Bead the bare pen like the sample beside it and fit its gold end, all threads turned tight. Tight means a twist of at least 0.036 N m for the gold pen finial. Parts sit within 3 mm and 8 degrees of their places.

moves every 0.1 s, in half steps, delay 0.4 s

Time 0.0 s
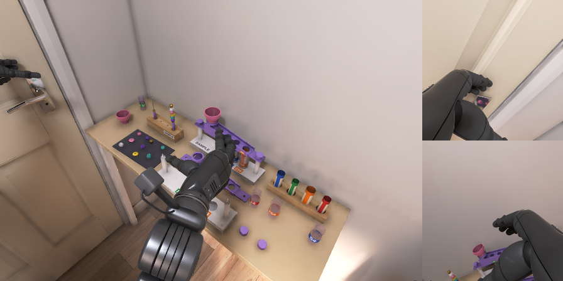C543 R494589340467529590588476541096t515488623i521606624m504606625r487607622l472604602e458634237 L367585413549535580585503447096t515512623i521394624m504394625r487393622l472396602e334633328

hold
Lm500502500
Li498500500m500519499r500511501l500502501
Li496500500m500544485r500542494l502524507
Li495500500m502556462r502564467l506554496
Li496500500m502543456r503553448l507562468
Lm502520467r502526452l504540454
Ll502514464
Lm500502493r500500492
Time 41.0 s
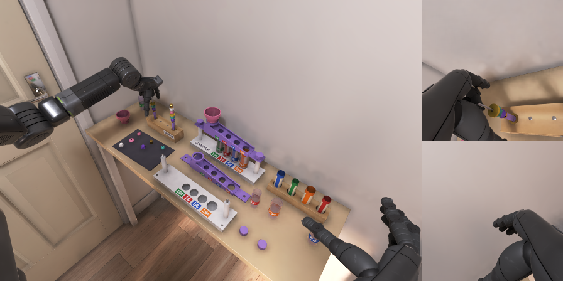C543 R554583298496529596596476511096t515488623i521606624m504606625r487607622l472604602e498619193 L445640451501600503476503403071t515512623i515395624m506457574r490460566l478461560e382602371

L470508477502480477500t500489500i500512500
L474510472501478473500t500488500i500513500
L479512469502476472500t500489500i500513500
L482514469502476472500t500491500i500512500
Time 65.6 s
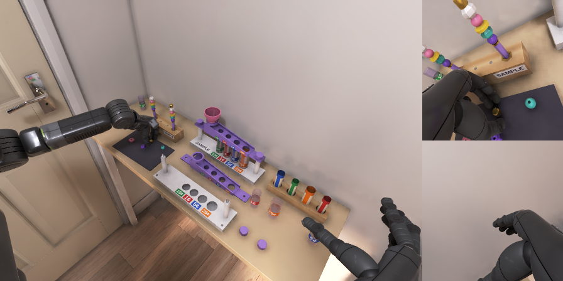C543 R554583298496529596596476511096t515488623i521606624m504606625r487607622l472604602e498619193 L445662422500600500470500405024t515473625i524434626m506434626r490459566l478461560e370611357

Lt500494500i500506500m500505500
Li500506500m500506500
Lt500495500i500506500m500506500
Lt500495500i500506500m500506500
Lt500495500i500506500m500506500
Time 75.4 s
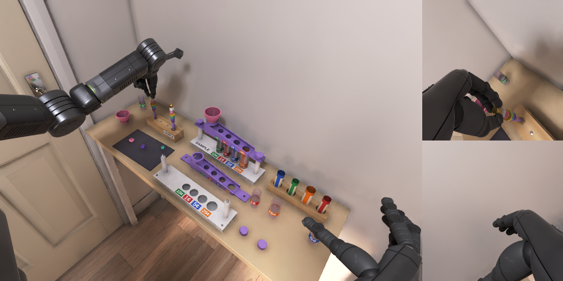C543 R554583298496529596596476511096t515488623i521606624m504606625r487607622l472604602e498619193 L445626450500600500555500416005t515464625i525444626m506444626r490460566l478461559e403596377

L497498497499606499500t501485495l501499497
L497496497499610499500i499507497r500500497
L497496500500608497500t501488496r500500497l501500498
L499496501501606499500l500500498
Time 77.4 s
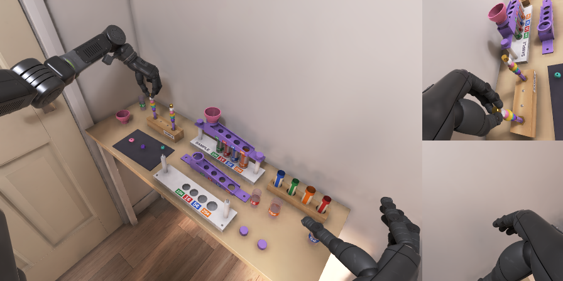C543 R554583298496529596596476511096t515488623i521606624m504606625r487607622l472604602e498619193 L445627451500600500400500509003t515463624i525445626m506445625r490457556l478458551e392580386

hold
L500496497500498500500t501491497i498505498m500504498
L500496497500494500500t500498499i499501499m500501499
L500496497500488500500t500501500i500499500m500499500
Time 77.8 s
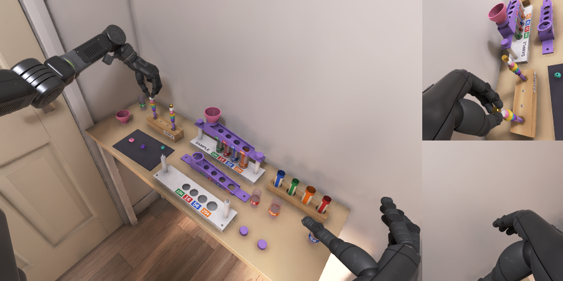C543 R554583298496529596596476511096t515488623i521606624m504606625r487607622l472604602e498619193 L445626451500600500400500509003t515463624i525445626m506445625r490457556l478458551e392580386

L500498497500476500500t500501500i500499500m500499500
L500498497501448501500t500501500i500498500m500498500
L500498497501420501500t500502500i500498500m500497500
L500496494500406500500t500506500i500493500m500494500r500501502l500501501e434540468
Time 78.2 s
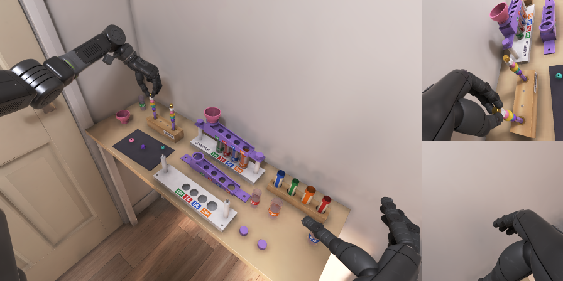C543 R554583298496529596596476511096t515488623i521606624m504606625r487607622l472604602e498619193 L445626451500600500400500503006t515464625i524443626m507443625r490457556l478458551e391581385

L501496496500402497500t500505500i500494500r500502504l500501504e460540470
L504496496501400499500t500503500i499496500r500504505l500501503
L504496496500398500500r500502506l501501505
L504498496500396500500r500500504
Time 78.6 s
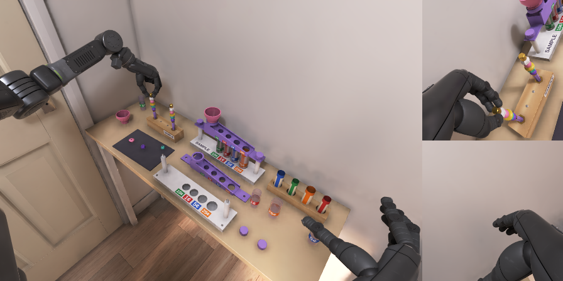C543 R553583298496529596596476511096t515488623i521606624m504606625r487607622l472604602e498619193 L444626450499600500414499449014t515468625i524439626m507439625r490457557l478459551e378588380

L504500498500396500500r500499503l500500503
L503498500500396500500r500500502l500500502
L503496500500396500500r500500502l500500502
L504498498499396501500r500500502
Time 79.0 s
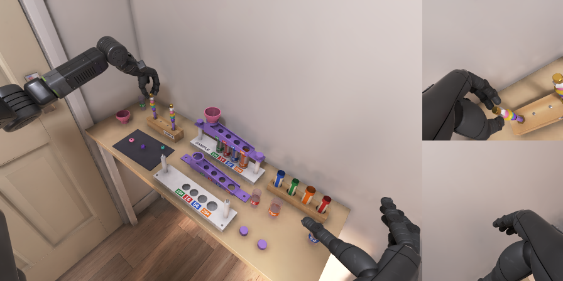C543 R553583298497529596596476511096t515488623i521606624m504606625r487607622l472604602e498619193 L445626450500600500460499408018t515470625i524437626m507437626r490460563l478460556e378594376

L504500498499398501500
L503498497500428503500
Ll501501501
L498498496499492501500
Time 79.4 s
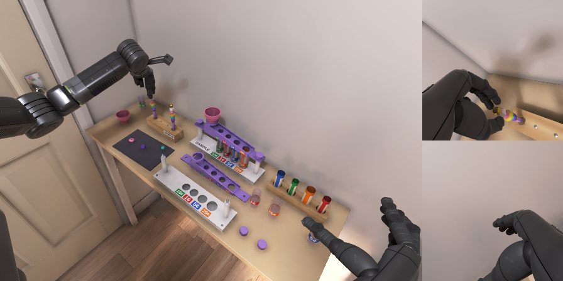C543 R554583298497529596596476511096t515488623i521606624m504606625r487607622l472604602e498619193 L445626450501600500540500408018t515470625i524437626m507437626r490460565l478460559e395598376

hold
hold
hold
L501498499500504500500t500498500i500502500m500502500
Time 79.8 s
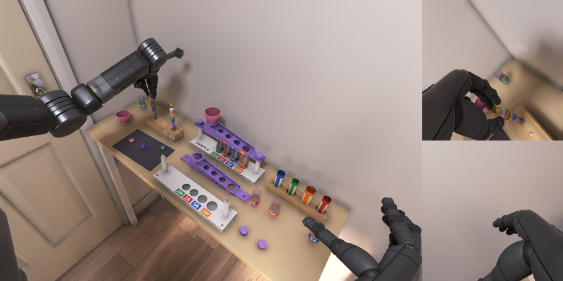C543 R554583298496529596596476511096t515488623i521606624m504606625r487607622l472604602e498619193 L445626450500600500560500420018t515470625i524437626m507437626r490459566l479461560e405596376

L501498499500508500500t500494500i500506500m500506500
L499498499500512500500
L499496499500518500500t500495500i500506500m500506500
L499498499500538500500t500495500i500506500m500506500
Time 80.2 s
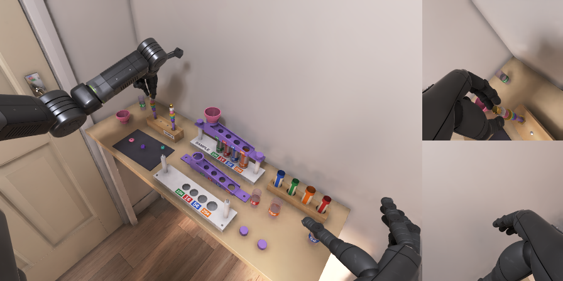C543 R554583298496529596596476511096t515488623i521606624m504606625r487607622l472604602e498619193 L446626450500600500559500420017t515469625i524437626m507437626r490459566l479461560e405596376

L499498499500562500500t500498499i500502499m500502499
L496498499500586500500t500493497i499503498m499502498l500500499
L496498499500600500500t501488496i499504498m499504497r500500497l500500498
L496498499499608499500t501486495i499506498m499505497l501500497
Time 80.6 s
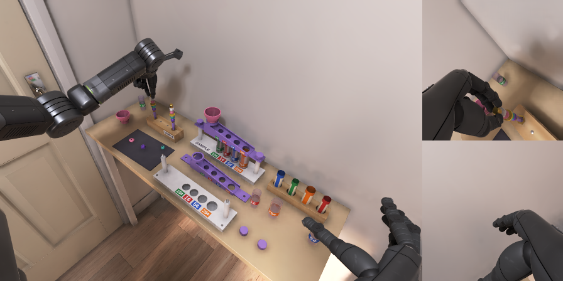C543 R554583298496529596596476511096t515488623i521606624m504606625r487607622l472604602e498619193 L446626450500600500546500411007t515465625i524443626m507443626r490459566l479461560e400597376

L499496499499610499500t501488496
L499496499500606497500i498507497r500500497l501499497
L500496500500602497500m500506498e466460515
L500496500500600497500i498506498r500500497l500500498
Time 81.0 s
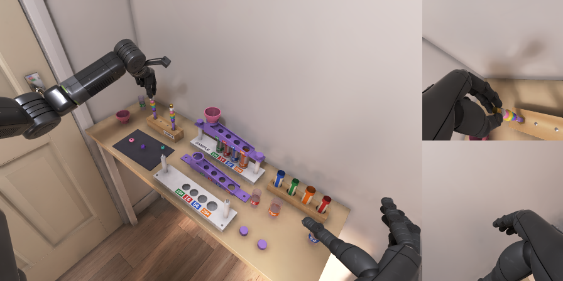C543 R554583298496529596596476511096t515488623i521606624m504606625r487607622l472604602e498619193 L445627450499600499481499402004t515463624i524443626m506444625r490460564l479461558e383596376

L500496500501598499500r500500497l500500498
L500498500500594500500
L501498501500592500500i499507498m500504498r499499497l500499498
L503496500500586500500
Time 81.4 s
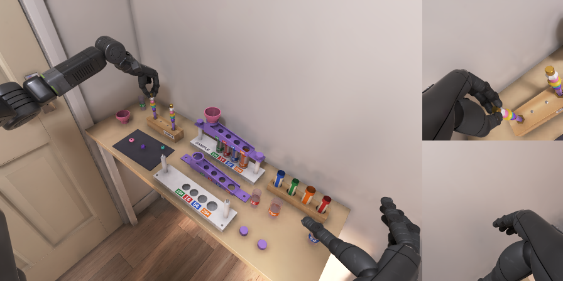C543 R553583298497529596596476511096t515488623i521606624m504606625r487607622l472604602e498619193 L445626450499600499415499447003t516462624i524443626m506445625r491460560l479461555e376589379

L503496497501554499500
L501496496500522500500r500499498l500499499
L498496496500504500500t500491497m500503498
Lt499493498i498505498m500502499r500499499l500499499
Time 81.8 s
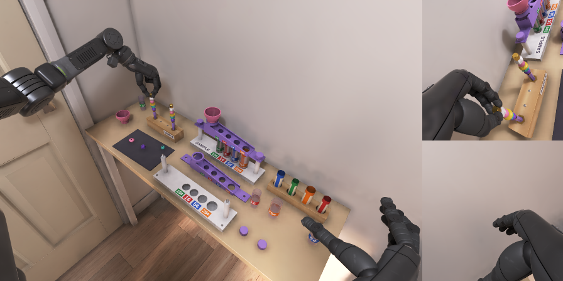C543 R554583298497529596596476511096t515488623i521606624m504606625r487607622l472604602e497619193 L445626451499600500400499499003t516462624i524443626m506446625r490459558l479460553e390582385

Lr500498499l500499499
Lt499494498m500502499r500499500
L500496500501498501500t500497499i500502499m500501499
L501498499500494500500t501500500i501500500m500500499r500501500l500501501
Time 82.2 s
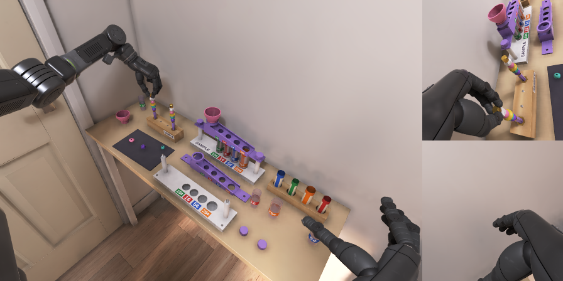C543 R554583298496529596596476511096t515488623i521606624m504606625r487607622l472604602e497619193 L445626450500600499400500509003t516462624i524443626m506445625r490458556l478459552e393580386

L500498497500488500500t500501500i501499500m500499500r500501500
L500498497500480500500t500501500i500498500m500498500
L499498499501454501500t500502499i500497500m500497500
L499498499501424501500t500504500i500495500m500495500
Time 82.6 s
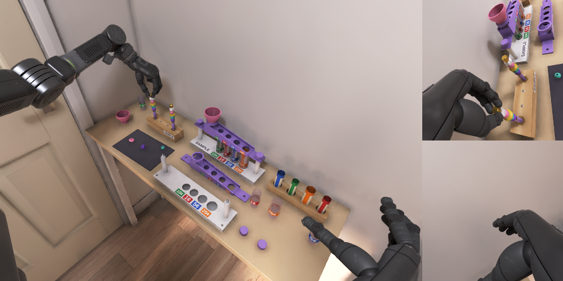C543 R554583298496529596596476511096t515488623i521606624m504606625r487607622l472604602e497619193 L445626451500600500400500508005t516463624i524442626m506444625r490457556l478458551e392580385

L500496494500408500500t499505500i499495500m500494500r500501502l501502502e427542466
L501496493500402497500t499503501i499498500m500496501r500501506l501502503e453540469
L503496494501400499500r500501505l501501505
L503496497501398499500t499501500m501500500
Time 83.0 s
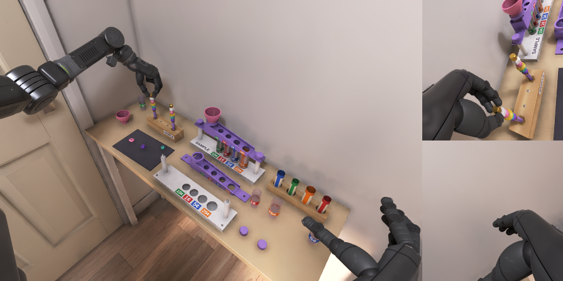C543 R554583298496529596596476511096t515488623i521606624m504606625r487607622l472604602e498619193 L445627451499600500403499476010t516465624i525439626m506441625r490458556l478459552e383586382

L504498498500398500500r500500502l501501503
L504498498500396500500r500500502l500500502
L504496498500396500500l500500502
L504498498500394500500r500500502
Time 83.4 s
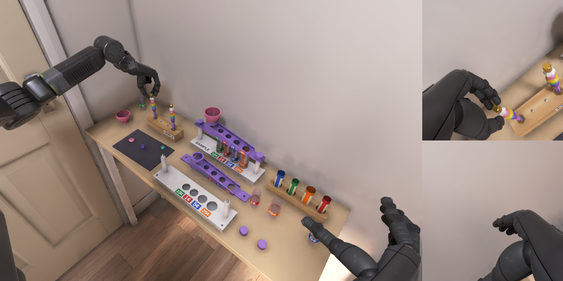C543 R553583298497529596596476511096t515488623i521606624m504606625r487607622l472604602e498619193 L445626450499600500441500419017t515469625i524437626m506437625r490459562l479461556e376592377

L504498498499396501500r500500502l500500502
L504498498499396501500r500500502
L503498497500422503500
L501498496500462503500
